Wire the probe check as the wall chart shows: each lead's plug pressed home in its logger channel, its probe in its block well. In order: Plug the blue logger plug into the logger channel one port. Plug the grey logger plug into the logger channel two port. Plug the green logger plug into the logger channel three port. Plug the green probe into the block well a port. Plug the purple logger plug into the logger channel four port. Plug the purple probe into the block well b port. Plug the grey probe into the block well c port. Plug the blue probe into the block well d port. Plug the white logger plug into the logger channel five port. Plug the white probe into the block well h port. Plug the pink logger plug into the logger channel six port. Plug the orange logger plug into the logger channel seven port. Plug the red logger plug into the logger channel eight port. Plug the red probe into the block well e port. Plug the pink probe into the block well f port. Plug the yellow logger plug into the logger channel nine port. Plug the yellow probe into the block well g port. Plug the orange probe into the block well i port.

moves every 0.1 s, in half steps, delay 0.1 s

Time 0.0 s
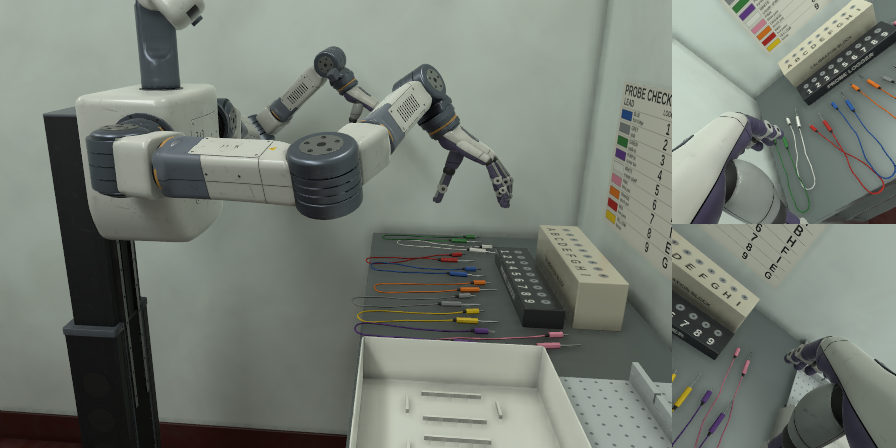C518 R563573508500600500599500490096t515488623i521606624m504606625r487607622l472604602e497547441 L523567633500600500401500510096t515512623i521394624m504394625r487393622l472396602e442571665

hold
L499504498
L498522494498502505500
L496554484492504514500
L490592474487506522500
L480630459482508531500
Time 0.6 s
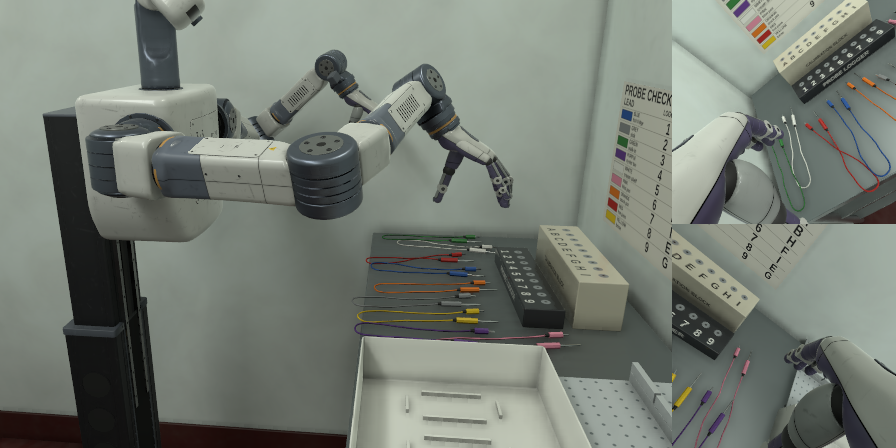C518 R563573508500600500599500490096t515488623i521606624m504606625r487607622l472604602e497547441 L522571632497600498401497511096t515512623i521394624m504394625r487393622l472396602e442573664

L464658441478510537500
L443680421474512543500e468592461
L418690401468514549500e455602451
L392692379463516553500e443604441
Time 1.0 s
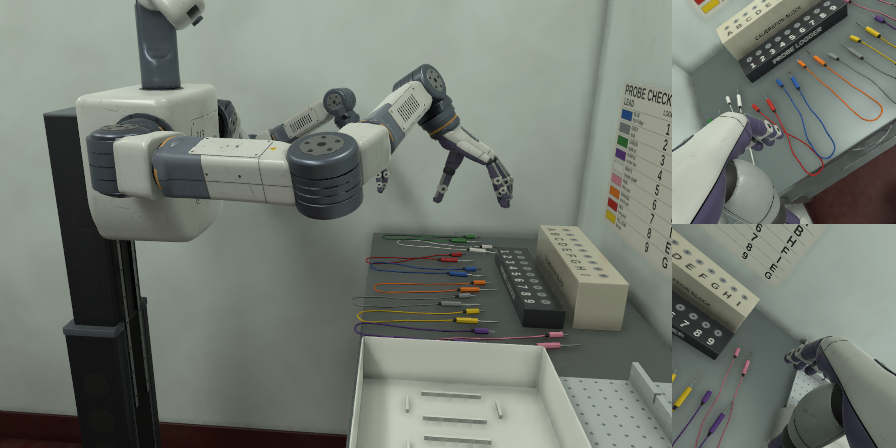C518 R563573508500600500599500490096t515488623i521606624m504606625r487607622l472604602e497547441 L515600621473595485405476519096t515512623i521394624m504394625r487393622l472396602e438587659

L368682360460516557500e428598431
L344660344457516555500e416592421
L330628335455516554500e406582414
L323594329453514551500e402570409
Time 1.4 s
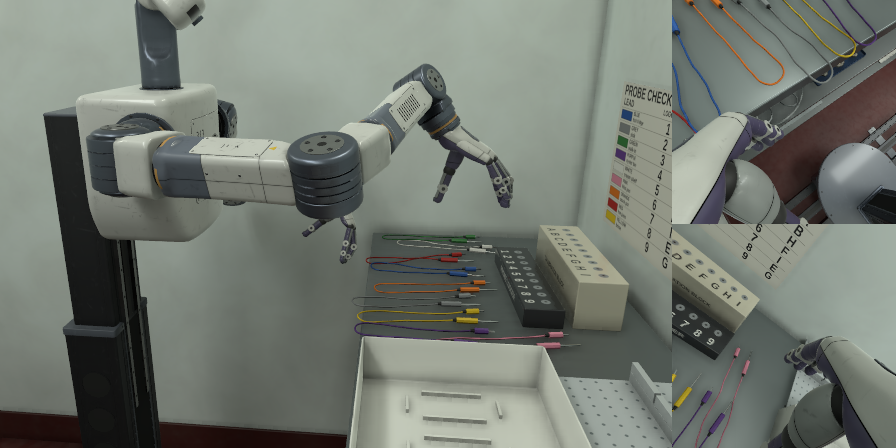C518 R564573508500600500599500490096t515488623i521606624m504606625r487607622l472604602e497547441 L490634595440573467421452539096t515512623i521394624m504394625r487393622l472396602e425606647

L325562328452512549500e398556405
L334528335455510543500e401542406
L353500349457508538500e409526409
L373480367462506534500e418516416
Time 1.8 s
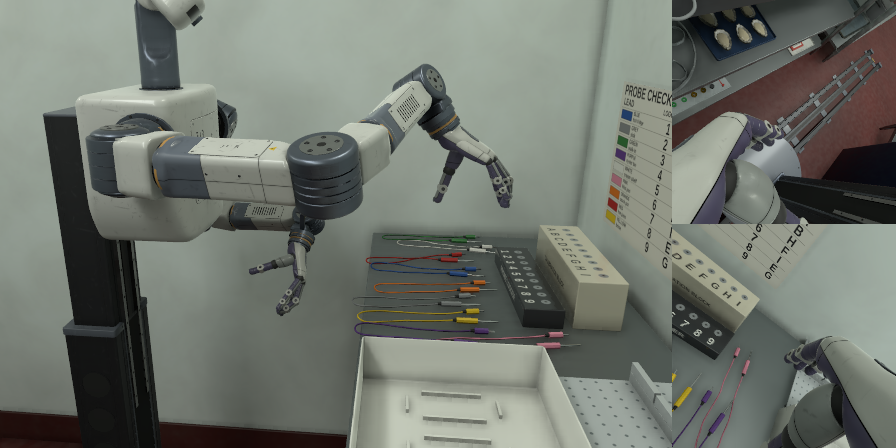C518 R563573508500600500599500490096t515488623i521606624m504606625r487607622l472604602e497547441 L457646562418537456443446561096t515512623i521394624m504394625r487393622l472396602e406618629

L399470389466504528500e431506428
L423468414472502522500e445502442
L447472437480500514500e460498458
L468482463488500509500e475498473
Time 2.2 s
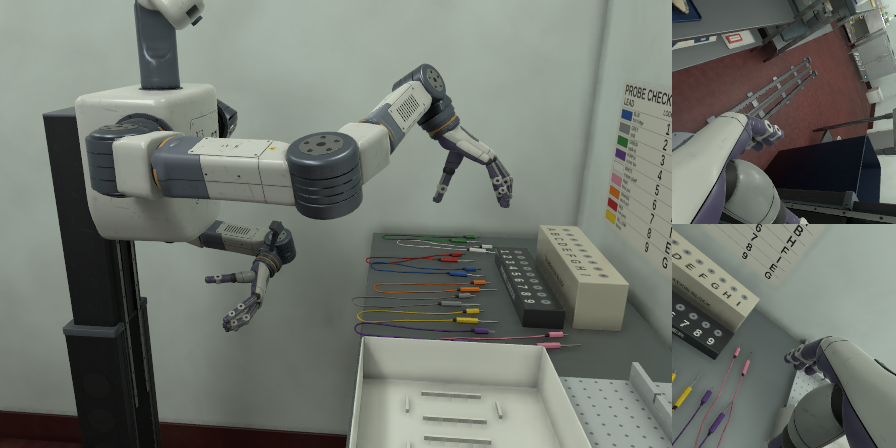C518 R563573508500600500599500490096t515488623i521606624m504606625r487607622l472604602e497547441 L435640538412510454455452575096t515512623i521394624m504394625r487393622l472396602e393620614

hold
L497498497
hold
hold
hold
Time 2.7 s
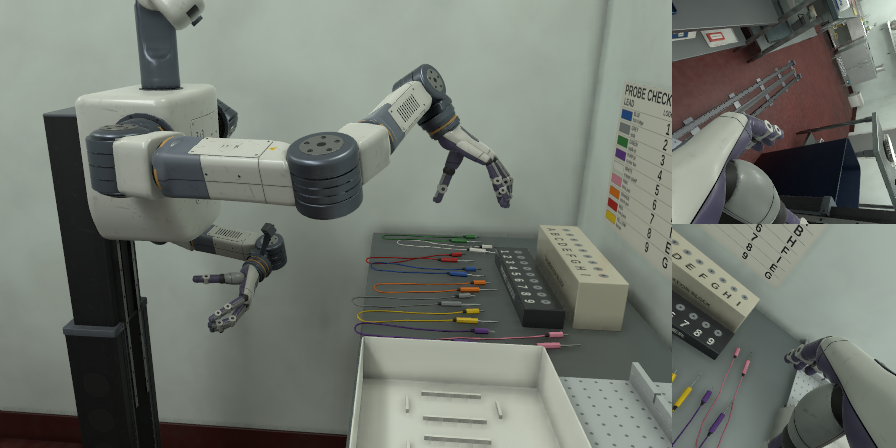C518 R563573508500600500599500490096t515488623i521606624m504606625r487607622l472604602e497547441 L431638534412504453457454578096t515512623i521394624m504394625r487393622l472396602e390619611

R499502503504500500500
R497508510510500503500
R497514519519500503500e500512494
R496518527528500506500e496518491
R492520535538500509500e495520487
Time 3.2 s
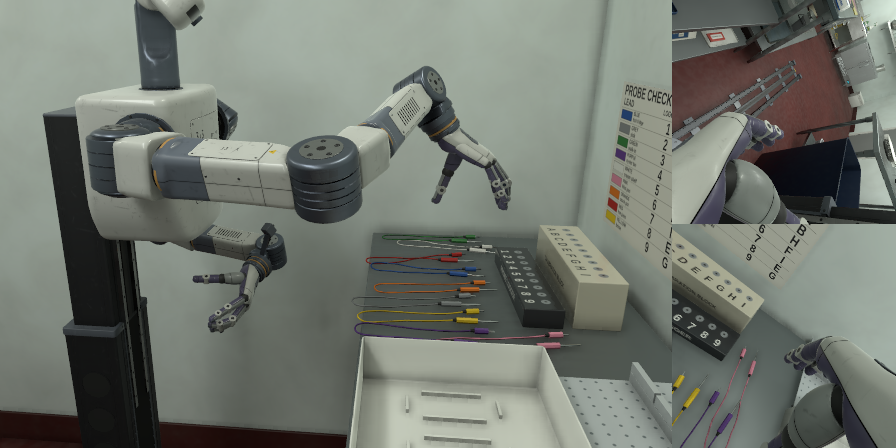C518 R563575510499600506599502490096t515488623i521606624m504606625r487607622l472604602e497549441 L431638534412504453457454578096t515512623i521394624m504394625r487393622l472396602e390619611

R489522543547502511500e491530482
R486518551554504513500e491534482
R483510554563506518500e487538477
R481500557573508521500e483546474
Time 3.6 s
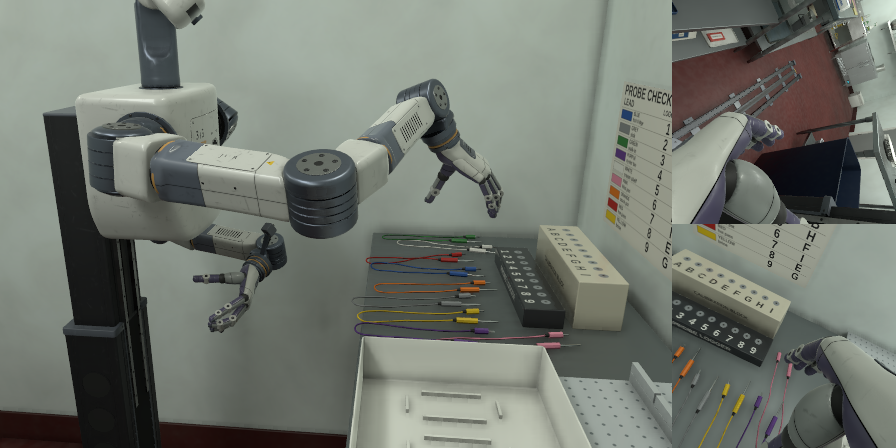C518 R561578519492594534599512491096t515488623i521606624m504606625r487607622l472604602e496554438 L431638534412504453457454578096t515512623i521394624m504394625r487393622l472396602e390619611

R479484556581512526500e481546473
R479468551589516530500e475552469
R481448540595520534500e472552468
R488430524603522539500e467554466
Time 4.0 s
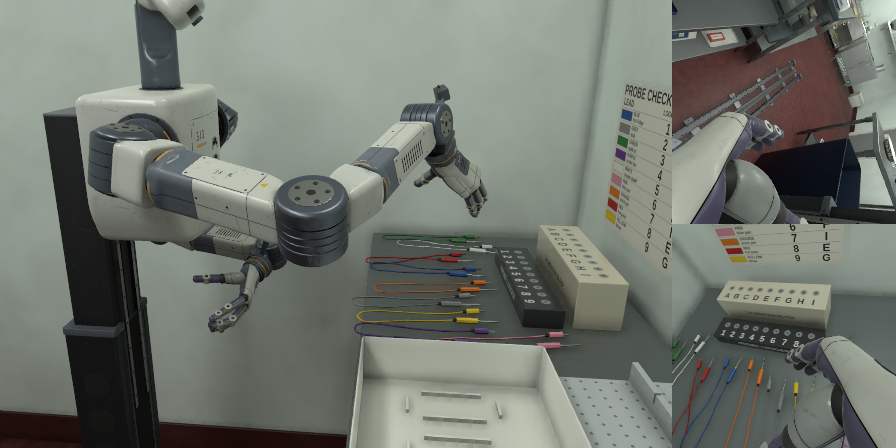C518 R556575531483563576595532495096t515488623i521606624m504606625r487607622l472604602e492562433 L431638534412504453457454578096t515512623i521394624m504394625r487393622l472396602e390619611

R494412502608526546500e462556463
R503400475612528551500e460552464
R515396445614528554500e456552464
R527398414620530558500e451550463
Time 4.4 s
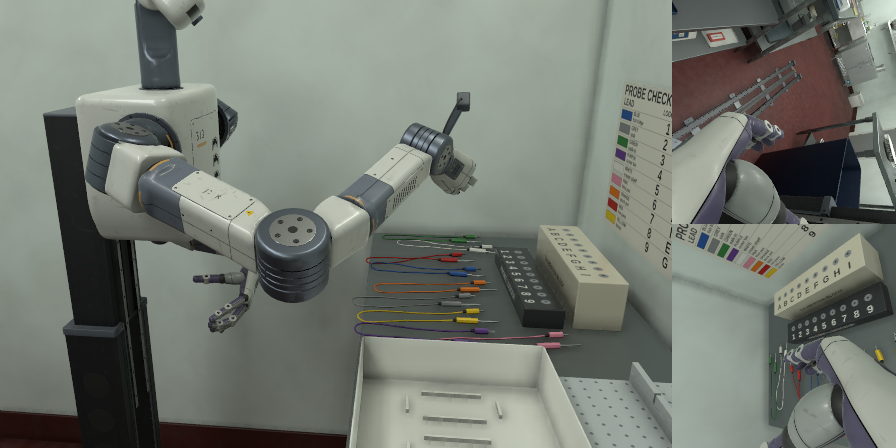C518 R555557534489496599582557511096t515488623i521606624m504606625r487607622l472604602e486572426 L431638534412504453457454578096t515512623i521394624m504394625r487393622l472396602e390619611

R536410383620530560500e449548464
R542428355621532562500
R545452330622532564500
R545480313621532562500
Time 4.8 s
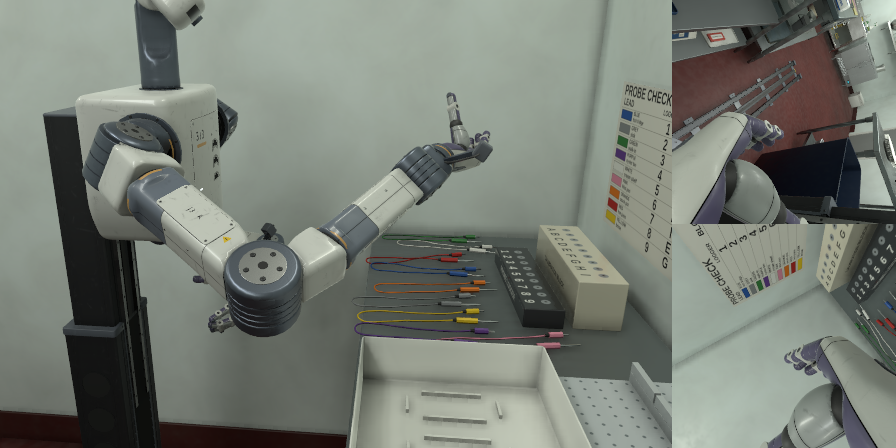C518 R563537513523429566562564546096t515488623i521606624m504606625r487607622l472604602e477580419 L431638534412504453457454578096t515512623i521394624m504394625r487393622l472396602e390619611

R540512302622532560500
R531542299619534557500
R517572302615536554500
R500592313610540549500e440524474
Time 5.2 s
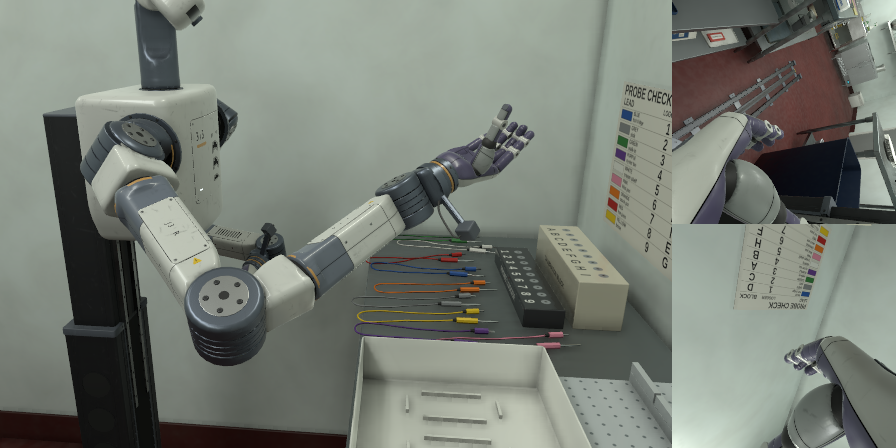C518 R573537473563423494553537576096t515488623i521606624m504606625r487607622l472604602e465587412 L431638534412504453457454578096t515512623i521394624m504394625r487393622l472396602e390619611

R484610328604542547500e442516473
R467620343599544545500e445510474
R451626364591544540500e449510479
R440626384583544536500e449506479
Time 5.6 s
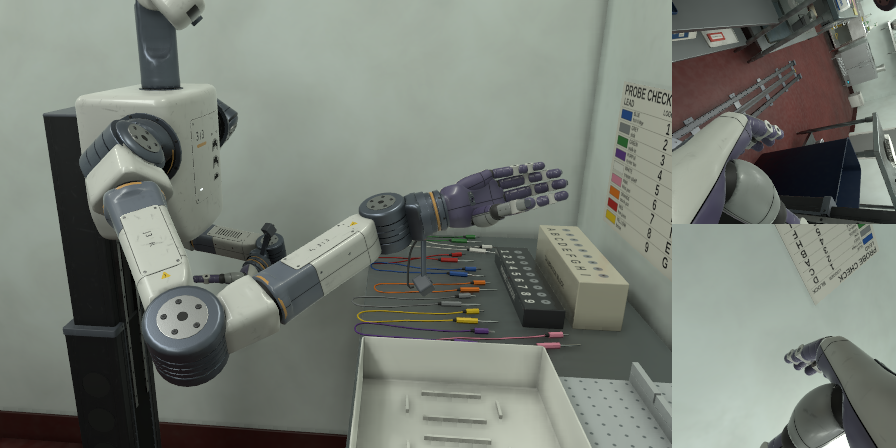C518 R571558437572471437567503574096t515488623i521606624m504606625r487607622l472604602e454590407 L431638534412504453457454578096t515512623i521394624m504394625r487393622l472396602e390619611

R431620405573544534500e457502483
R424610422566544532500e459500484
R422600438557544529500e464498486
R423586453549540526500e470496488
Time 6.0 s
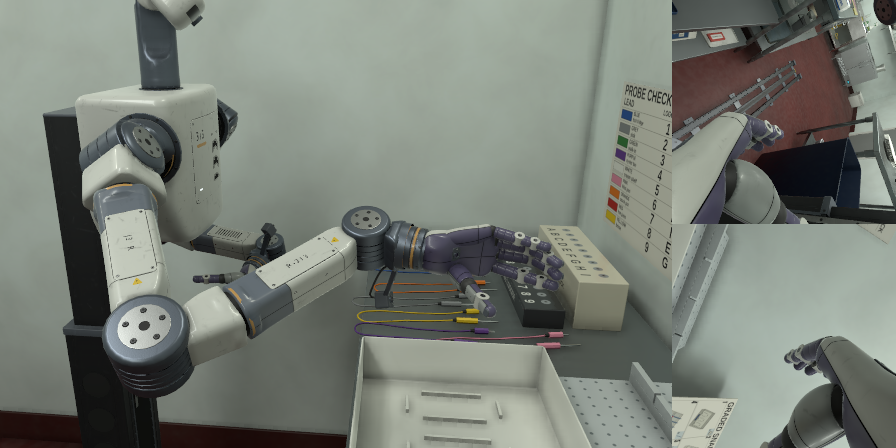C518 R558583417550524417586489549096t515488623i521606624m504606625r487607622l472604602e445591403 L431638534412504453457454578096t515512623i521394624m504394625r487393622l472396602e390619611

R425574463542538524500e471496488
R431562473534532521500e477496490
R441548480526528518500e482496492
R452538487520522514500
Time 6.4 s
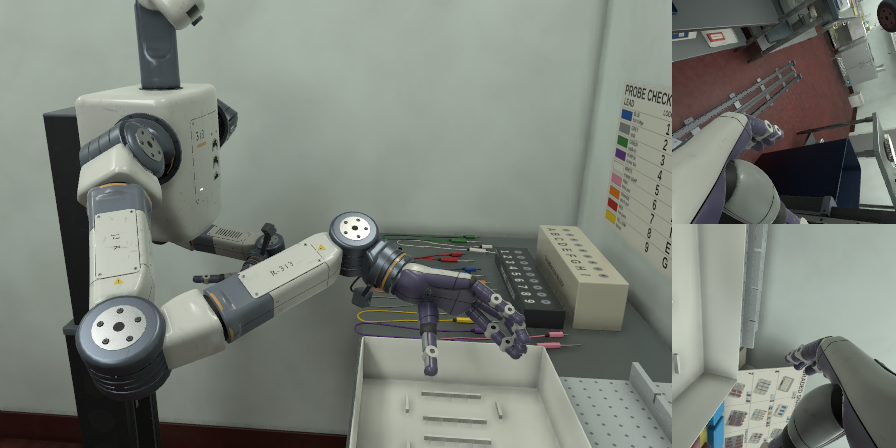C518 R543600409524554419597494524096t515488623i521606624m504606625r487607622l472604602e439590400 L431638534412504453457454578096t515512623i521394624m504394625r487393622l472396602e390619611

R461526489515518511500
R476518492510512509500
R488508496
R496504500
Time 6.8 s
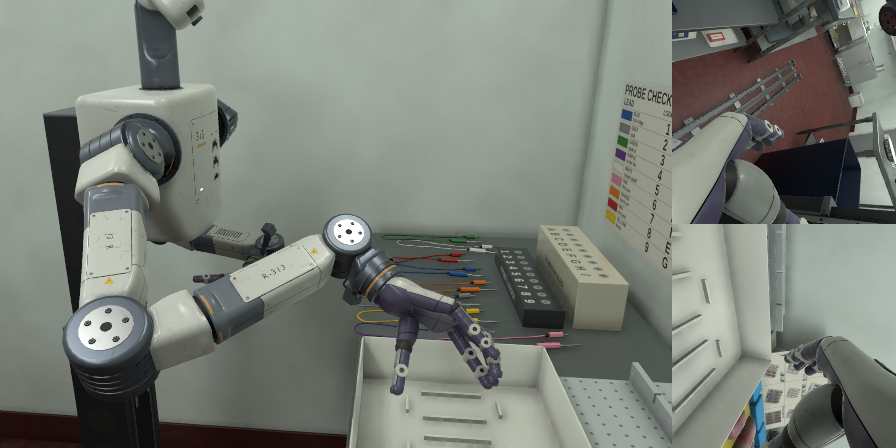C518 R534606406509564424599499512096t515488623i521606624m504606625r487607622l472604602e436590399 L431638534412504453457454578096t515512623i521394624m504394625r487393622l472396602e390619611

hold
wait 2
Rm500499500
Ri498500500m500485500r500492501l500498501
Ri496500500m500453485r500462496l502480507
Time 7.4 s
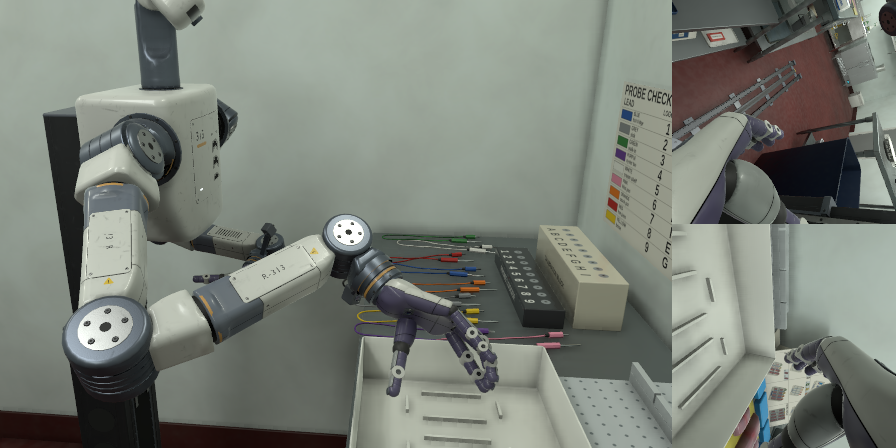C518 R534606406508564424599500511096t515488623i521606624m504606625r487607622l472604602e436590399 L431638534412504453457454578096t515512623i521394624m504394625r487393622l472396602e390619611

Ri495500500m501445465r502437471l505448498
Rm502458453r502446450l507438471
Ri498500500m502482464r502473451l505458452
Rr501495472l502487461
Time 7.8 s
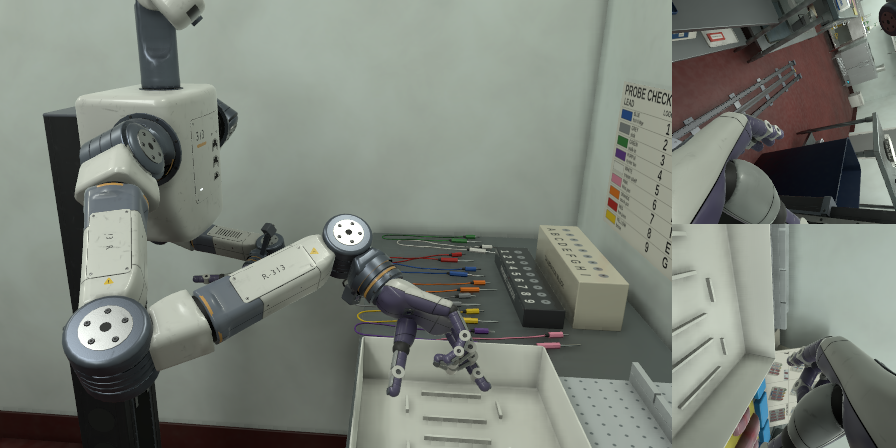C518 R534606406508564424599500511073t515488623i516604624m505546585r489541584l478543589e436590399 L431638534412504453457454578096t515512623i521394624m504394625r487393622l472396602e390619611

Rl500500484
Rl501500498
Rm500500499r500500499l501500498 B500501502
B500505510
B500510521
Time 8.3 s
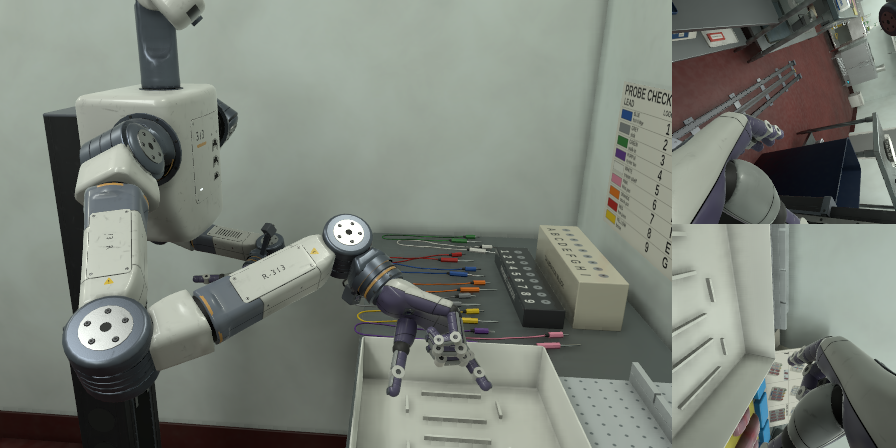C518 R534606407508564424599500511072t515488623i516606624m506544575r490540567l479538562e436590399 L431638534412504453457454578096t515512623i521394624m504394625r487393622l472396602e389619611

Rl500500499 B500516533
L502500506498500501500 B501522544
B502527553
B502531562
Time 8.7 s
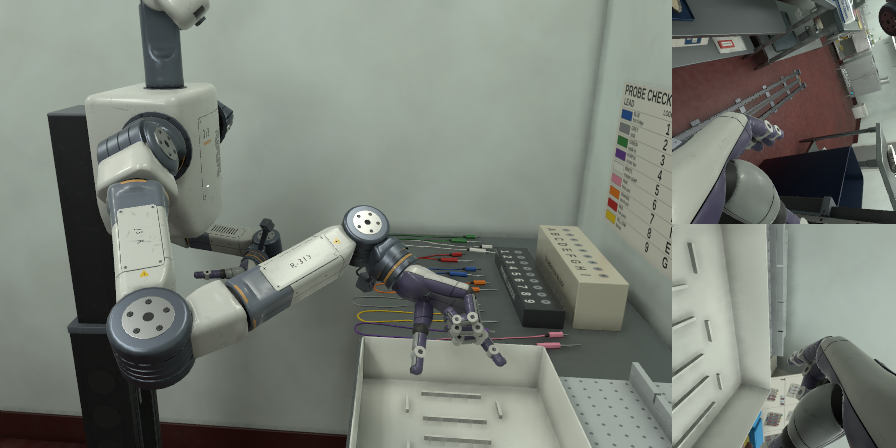C518 R545606424515564425598500520072t515488623i515606624m506544574r490540566l479539560e448590408 L432638542416504446450454574096t515512623i521394624m504394625r487393622l472396602e383619615

B504535569
B507538575
B509540579
B512541582
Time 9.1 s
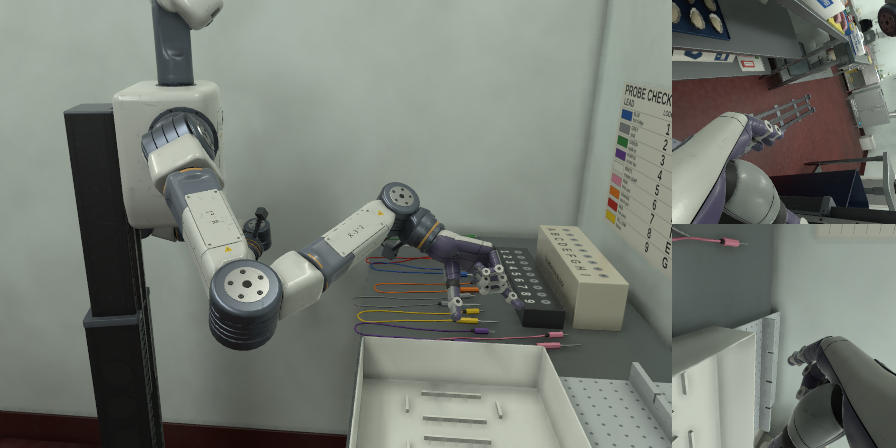C518 R565606467529564429592500538072t515488623i515606624m506544574r490540566l479539560e473590433 L431638561428504430437454563096t515512623i521394624m504394625r487393622l472396602e370619623

B515540582
B517539581
B518537579
B519534576
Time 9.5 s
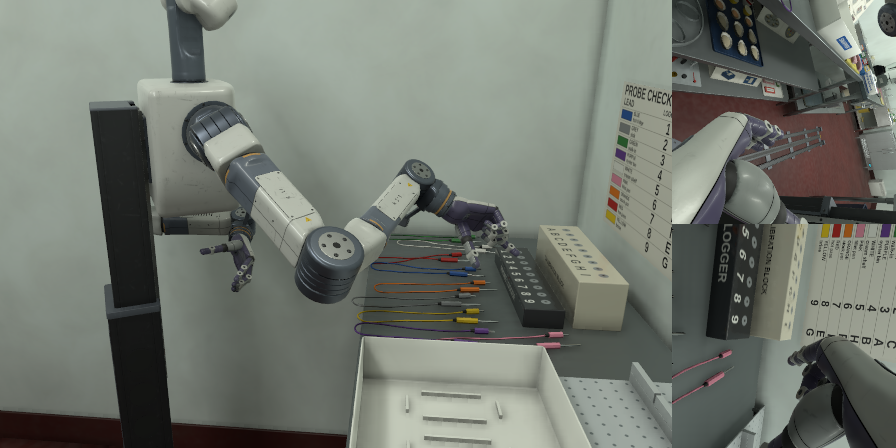C518 R582606524545564438581500559072t515488623i515606624m506544574r490540566l479539560e501590470 L430638584447504415424454546096t515512623i521394624m504394625r487393622l472396602e356619630

B519529570
B519525564
L500500496 B517521555
B514516544
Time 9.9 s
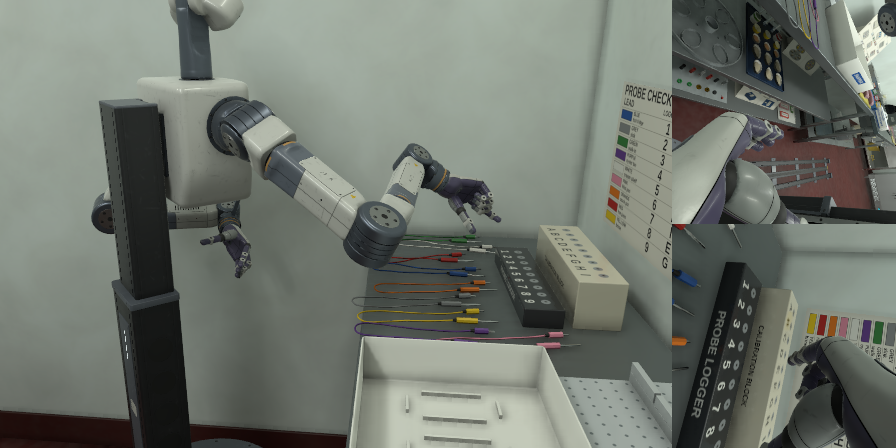C518 R589606576557564448567500574072t515488623i515606624m506544574r490540566l479539560e521590505 L428638603465503406416454529096t515512623i521394624m504394625r487393622l472396602e345619632

L499500496 B511512533
B508508523
B504504512
hold
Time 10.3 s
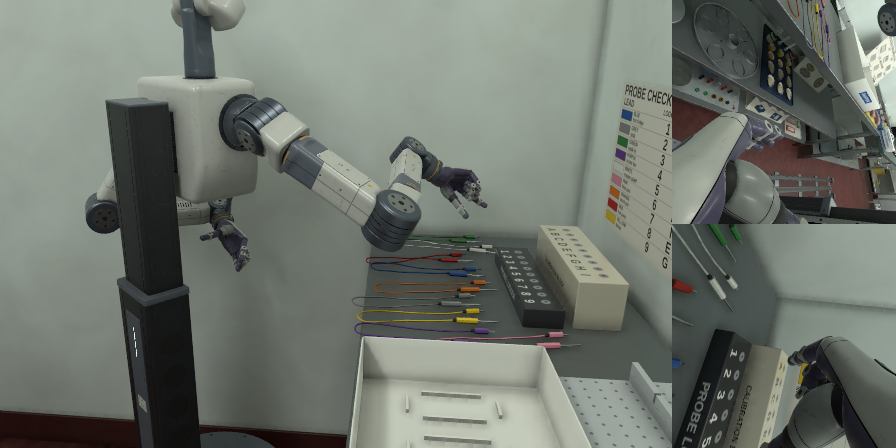C518 R589606602562564455559500581072t515488623i515606624m506544574r490540566l479539560e529590525 L426638612475503403413454520096t515512623i521394624m504394625r487393622l472396602e341619632

hold
hold
hold
hold
